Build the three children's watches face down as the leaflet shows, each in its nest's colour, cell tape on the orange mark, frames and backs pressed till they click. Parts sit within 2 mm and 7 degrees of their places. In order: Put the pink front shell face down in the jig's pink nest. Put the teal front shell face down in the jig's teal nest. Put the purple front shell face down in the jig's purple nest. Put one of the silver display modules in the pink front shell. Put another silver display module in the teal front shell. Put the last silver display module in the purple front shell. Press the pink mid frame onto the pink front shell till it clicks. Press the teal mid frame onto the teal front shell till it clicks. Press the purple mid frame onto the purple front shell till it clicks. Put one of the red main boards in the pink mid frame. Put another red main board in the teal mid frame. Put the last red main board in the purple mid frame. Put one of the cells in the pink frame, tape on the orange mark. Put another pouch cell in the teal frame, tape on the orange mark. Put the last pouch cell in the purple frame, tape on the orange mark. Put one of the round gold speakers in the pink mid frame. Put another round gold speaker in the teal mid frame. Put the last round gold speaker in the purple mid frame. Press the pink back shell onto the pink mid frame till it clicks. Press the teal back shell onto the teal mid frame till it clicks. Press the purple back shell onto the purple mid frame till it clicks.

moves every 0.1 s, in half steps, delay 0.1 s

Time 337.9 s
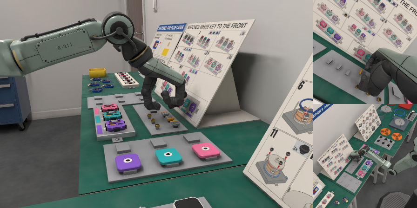C516 R507553427497600508596500528010t522535629i524577631m507552589r487548580e397506393

R501516501
R500512500
R500506500
hold
hold
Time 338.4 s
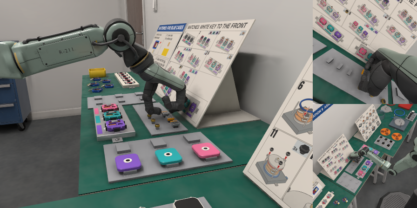C516 R507555427497600508596500528010t522535629i524577631m507552589r487548580e397506393

R499500499t500502500i500498500
Rt500505500i500495500
Ri500495500
Ri501495500
Ri501494499
Rt500498500i500498499
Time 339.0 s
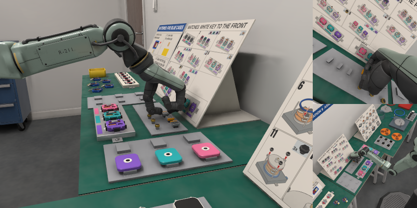C516 R507555427497600508596500528004t522539629i524572631m507552589r487548580e397506393

Rt500501498i500497497m500500498r500500498
R500502500t501505497i501495497m501500496r500500496
hold
Rt501507497i501494498m500500496r500500496
R500498500m500500496r500500497
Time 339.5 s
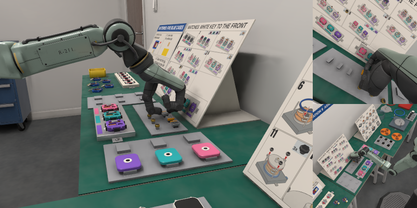C516 R507555427497600508596500528004t522538628i524571630m508552585r487548575e397506393

R499486501499500499500m500500496r500500497
R491470503m500500496r500501497
R464462509499500496500
R436464516497502494500m500500496r500501497
R414474523497502494500
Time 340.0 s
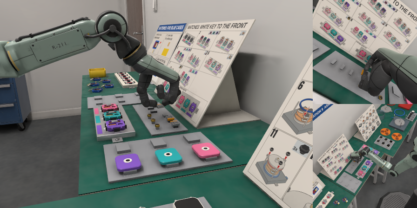C516 R500548429501600507596497527004t522538628i524571631m508552579r487549571e389509393

R401484526497502494500m500501497r500501497
R396494526497502494500
R396500526497502494500
R404508524496502496500m500501499r499502499
R419514521496502496500
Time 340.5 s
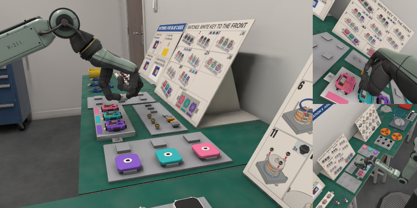C516 R473546436508600504597492525005t522538628i524571631m508553576r487551568e364513388

R443520515497500497500
R470522509499500499500
R489514505
hold
hold
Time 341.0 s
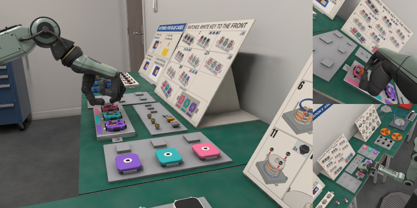C516 R465550438510600502596490524005t522538628i524571631m508554575r486552567e357514384

hold
R501504499
R501510499
R500508500
R500506500
R496504501
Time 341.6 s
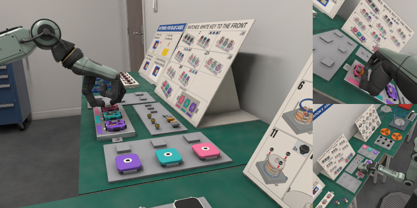C516 R465551438510600502596490524005t522538628i524571631m508554575r486552567e357514384

R494502503
R494500503503500503500
R494500503505498506500
R497502503507498513500
R500504500507500516500
